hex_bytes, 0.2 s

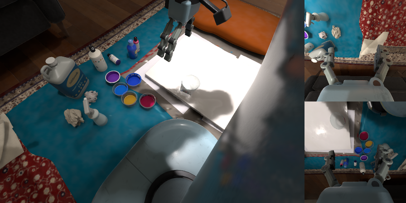R 76 297 329, 0 100 0, -64 0 -77, 104. L -500 299 45, 0 100 0, -64 0 -77, 104. Head -50 65. Camera 712, 0 91 42, 100 0 0

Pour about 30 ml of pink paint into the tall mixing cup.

8058049137FB82B7FF0008208029617FB830800000800800
